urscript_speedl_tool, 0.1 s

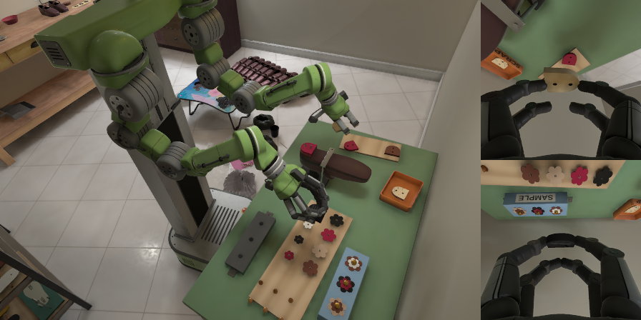R 124 650 406, 65 64 -40, 53 0 85, 37, tips 19 -26 147, 18 27 146, -18 5 140, -18 -5 140. L 283 687 772, 48 86 15, -31 0 95, 41, tips 18 30 131, 18 -27 130, -18 -21 129, -18 21 129. Base. Camera 1669, -9 73 68, 99 12 0

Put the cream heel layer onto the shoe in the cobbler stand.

speedl(in_tool([0.000, 0.000, 0.000, 0.00, 0.00, 0.00]), a=5) # right
rq_move(210) # right
set_thumb([0.000, 0.000, 0.000]) # right
set_index([0.000, 0.000, 0.000]) # right
set_middle([0.000, 0.000, 0.000]) # right
set_ring([0.000, 0.000, 0.000]) # right
speedl(in_tool([0.095, 0.003, -0.066, -0.33, -0.04, -0.57]), a=5) # left
rq_move(202) # left
set_thumb([0.000, 0.000, 0.000]) # left
set_index([0.000, 0.000, 0.000]) # left
set_middle([0.000, 0.000, 0.000]) # left
set_ring([0.000, 0.000, 0.000]) # left
set_base([0.000, 0.000, 0.00])
